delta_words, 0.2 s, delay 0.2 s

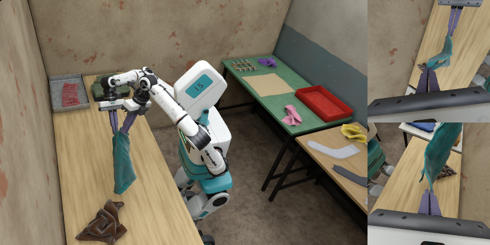R -247 1029 1061, 20 82 -54, -86 -12 -50, 3. L -170 865 906, -37 92 -15, 56 35 75, 4. Base. Camera 2134, 7 66 75, 99 -11 0

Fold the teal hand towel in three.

R left 29 up 37 away 33 tipaway 8 cw 6 tipleft 10 close 3 L left 19 down 7 near 2 tipnear 6 cw 14 tipright 1 close 4 B500500500
